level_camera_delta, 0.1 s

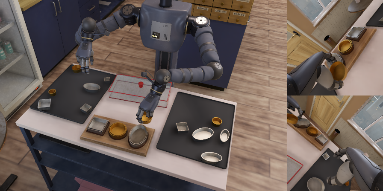R -277 824 1116, 0 100 -1, -20 -1 -98, 70, tips 15 5 125, 24 89 125, 6 89 125, -10 40 66, -21 39 60. L 27 940 874, 0 100 0, 64 0 77, 64, tips 15 -7 124, 24 -86 126, 6 -86 126, -10 -42 56, -22 -42 51. Base. Camera 1039, 1 68 74, 100 -2 0

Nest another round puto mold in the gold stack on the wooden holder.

R471512548501497499499t500500500i500500500m500499500r500500500l500500500 L465499489500497500485t501489500i500505500m500506500r500500500l500500500 B500500500
